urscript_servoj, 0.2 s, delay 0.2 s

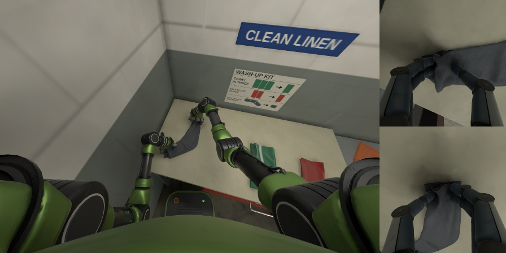R joints -11 35 50 39 -73 102, 666 -45 879, 0 -1 -100, -17 -99 1, 29, tips 0 -24 145, 12 23 146, -12 21 146. L joints -2 -9 109 37 -83 114, 430 145 879, 0 -1 -100, 37 -93 1, 33, tips 0 25 145, 12 -24 146, -12 -25 146. Torso joints 716. Base. Camera 102 0 1707, 53 0 -84, 1 -100 0
servoj([-0.1850, 0.6047, 0.8798, 0.6752, -1.2786, 1.7888]) # right
rq_move(196) # right
set_thumb([0.000, -0.024, 0.145]) # right
set_index([0.012, 0.023, 0.146]) # right
set_middle([-0.012, 0.021, 0.146]) # right
servoj([-0.0287, -0.1605, 1.9026, 0.6412, -1.4442, 1.9977]) # left
rq_move(189) # left
set_thumb([0.000, 0.025, 0.145]) # left
set_index([0.012, -0.024, 0.146]) # left
set_middle([-0.012, -0.025, 0.146]) # left
set_torso([0.716])
set_base([0.000, 0.000, 0.0000])

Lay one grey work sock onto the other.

servoj([-0.1848, 0.6087, 0.8656, 0.6782, -1.2716, 1.7824]) # right
rq_move(220) # right
set_thumb([0.000, -0.018, 0.145]) # right
set_index([0.012, 0.018, 0.146]) # right
set_middle([-0.012, 0.015, 0.146]) # right
servoj([-0.0290, -0.1588, 1.8942, 0.6380, -1.4421, 1.9956]) # left
rq_move(214) # left
set_thumb([0.000, 0.019, 0.145]) # left
set_index([0.012, -0.018, 0.146]) # left
set_middle([-0.012, -0.018, 0.146]) # left
set_base([0.000, 0.000, 0.0002])
